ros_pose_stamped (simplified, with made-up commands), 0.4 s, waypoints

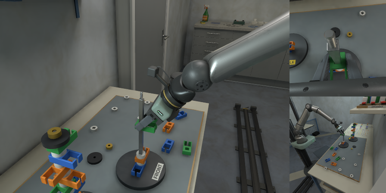R 663 243 206, 64 -1 -77, -2 -100 0, 31. Base. Camera 496 734 566, 27 -84 -46, -95 -32 2
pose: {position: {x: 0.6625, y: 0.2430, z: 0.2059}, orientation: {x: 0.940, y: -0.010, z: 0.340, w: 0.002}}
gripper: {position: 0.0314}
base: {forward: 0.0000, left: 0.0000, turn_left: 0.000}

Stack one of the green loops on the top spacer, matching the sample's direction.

pose: {position: {x: 0.6624, y: 0.2428, z: 0.1278}, orientation: {x: 0.941, y: -0.010, z: 0.339, w: 0.002}}
gripper: {position: 0.0000}
base: {forward: 0.0000, left: -0.0002, turn_left: 0.000}
